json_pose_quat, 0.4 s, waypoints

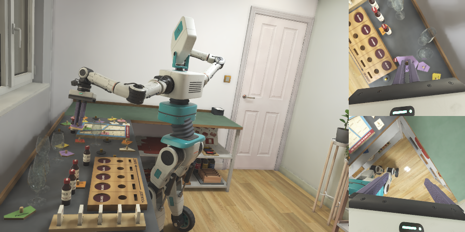R 281 -373 423, 0 0 -100, 0 -100 0, 128. L 229 668 219, -10 22 -97, 91 42 0, 11. Base. Camera -868 1525 614, 51 -83 -22, -83 -54 13
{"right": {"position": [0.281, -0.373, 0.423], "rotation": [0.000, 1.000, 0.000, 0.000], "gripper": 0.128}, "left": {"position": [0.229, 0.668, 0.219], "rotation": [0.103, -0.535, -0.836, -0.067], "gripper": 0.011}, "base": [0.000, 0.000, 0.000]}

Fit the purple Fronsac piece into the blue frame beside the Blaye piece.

{"left": {"position": [0.327, 0.564, 0.240], "rotation": [0.086, -0.698, -0.706, -0.086], "gripper": 0.000}}
